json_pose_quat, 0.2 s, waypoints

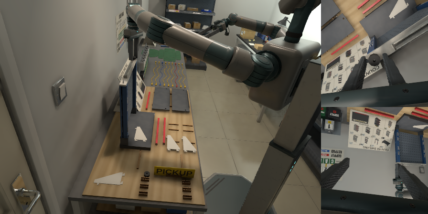R 713 -221 501, 38 80 -47, -87 48 13, 126. L 749 366 431, 0 0 -100, -34 94 0, 42. Base. Camera -261 1096 861, 61 -60 -53, -67 -74 7
{"right": {"position": [0.713, -0.221, 0.501], "rotation": [0.415, -0.405, 0.754, 0.308], "gripper": 0.126}, "left": {"position": [0.749, 0.366, 0.431], "rotation": [0.001, -0.171, 0.985, 0.000], "gripper": 0.042}, "base": [0.000, 0.000, 0.000]}

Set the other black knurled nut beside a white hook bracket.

{"right": {"position": [0.713, -0.221, 0.500], "rotation": [0.415, -0.405, 0.755, 0.307]}, "left": {"position": [0.749, 0.366, 0.437], "rotation": [0.001, -0.171, 0.985, 0.001]}}
